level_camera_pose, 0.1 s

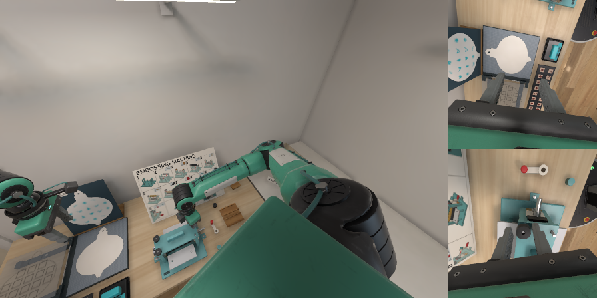R -143 707 312, -1 100 0, 68 0 -73, 33. L -495 511 207, 0 100 0, 43 0 -90, 59. Base. Camera 844, 0 66 75, 100 0 0
R464677328499600500568500427033 L376628302500600500543500410059 B500500500

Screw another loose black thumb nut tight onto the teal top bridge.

R464677328499600500595501468033
